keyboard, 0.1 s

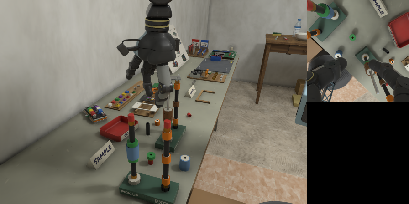R 1 262 593, -4 100 5, -42 -6 91, 41, tips 0 -33 176, 30 124 157, 0 31 178, -30 121 160. Camera 499, 0 43 90, 100 0 0

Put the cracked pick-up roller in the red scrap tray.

> d11 r10 w17 x1
